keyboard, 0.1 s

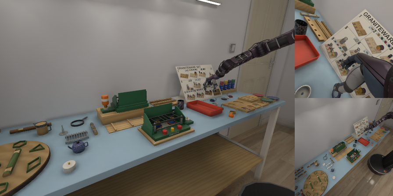R 459 248 1029, 0 100 0, -74 0 67, 50, tips 12 8 104, 20 70 106, 5 71 105, -8 34 56, -18 33 50. Base. Camera 355, 0 29 96, 100 1 0

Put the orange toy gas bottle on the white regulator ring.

B -18 -22 2.3
